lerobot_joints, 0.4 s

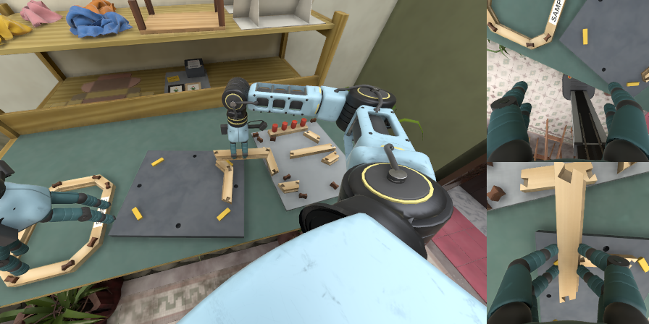R joints 72 66 -76 109 -97 90 76, 447 -294 965, -1 0 -100, -83 56 1, 24, tips 19 -19 131, 19 20 131, -19 20 131, -19 -20 131. L joints 104 49 -86 120 -74 98 -18, 384 146 1107, 0 0 -100, 0 -100 0, 112, tips 19 66 131, 19 -66 131, -19 -66 131, -19 66 131. Torso joints 738. Base. Head -39 52. Camera 113 -48 1431, 48 -39 -79, -62 -78 0
{"right_j1.pos": 72.3, "right_j2.pos": 66.2, "right_j3.pos": -76.4, "right_j4.pos": 109.0, "right_j5.pos": -97.3, "right_j6.pos": 90.4, "right_j7.pos": 76.1, "right_grip.pos": 21, "right_thumb_x.pos": 18.6, "right_thumb_y.pos": -19.4, "right_thumb_z.pos": 130.6, "right_index_x.pos": 18.6, "right_index_y.pos": 20.5, "right_index_z.pos": 130.9, "right_middle_x.pos": -18.6, "right_middle_y.pos": 19.8, "right_middle_z.pos": 130.8, "right_ring_x.pos": -18.6, "right_ring_y.pos": -20.1, "right_ring_z.pos": 130.6, "left_j1.pos": 104.4, "left_j2.pos": 49.0, "left_j3.pos": -86.0, "left_j4.pos": 120.0, "left_j5.pos": -74.4, "left_j6.pos": 98.0, "left_j7.pos": -17.5, "left_grip.pos": 100, "left_thumb_x.pos": 18.6, "left_thumb_y.pos": 66.1, "left_thumb_z.pos": 131.0, "left_index_x.pos": 18.6, "left_index_y.pos": -66.1, "left_index_z.pos": 131.1, "left_middle_x.pos": -18.6, "left_middle_y.pos": -66.1, "left_middle_z.pos": 131.1, "left_ring_x.pos": -18.6, "left_ring_y.pos": 66.1, "left_ring_z.pos": 131.0, "t1.pos": 737.9, "forward.pos": 0.0, "left.pos": 0.0, "turn_left.pos": 0.0, "pan.pos": -38.6, "tilt.pos": 51.7}

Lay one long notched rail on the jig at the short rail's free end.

{"right_j1.pos": 74.8, "right_j2.pos": 48.5, "right_j3.pos": -76.8, "right_j4.pos": 94.0, "right_j5.pos": -100.0, "right_j6.pos": 92.1, "right_j7.pos": 80.0, "right_grip.pos": 8, "right_thumb_x.pos": 18.6, "right_thumb_y.pos": -3.6, "right_thumb_z.pos": 124.2, "right_index_x.pos": 18.6, "right_index_y.pos": -3.8, "right_index_z.pos": 120.1, "right_middle_x.pos": -18.6, "right_middle_y.pos": -3.4, "right_middle_z.pos": 120.2, "right_ring_x.pos": -18.6, "right_ring_y.pos": 2.7, "right_ring_z.pos": 120.8, "left_j1.pos": 104.4, "left_j2.pos": 49.1, "left_j3.pos": -85.9, "left_j4.pos": 120.1, "left_j5.pos": -74.3, "left_j6.pos": 98.0, "left_j7.pos": -17.6, "left_grip.pos": 100, "left_thumb_x.pos": 18.6, "left_thumb_y.pos": 66.1, "left_thumb_z.pos": 131.0, "left_index_x.pos": 18.6, "left_index_y.pos": -66.1, "left_index_z.pos": 131.1, "left_middle_x.pos": -18.6, "left_middle_y.pos": -66.1, "left_middle_z.pos": 131.1, "left_ring_x.pos": -18.6, "left_ring_y.pos": 66.1, "left_ring_z.pos": 131.0, "t1.pos": 737.9, "forward.pos": 0.1, "left.pos": 0.1, "turn_left.pos": 0.0, "pan.pos": -38.6, "tilt.pos": 51.7}
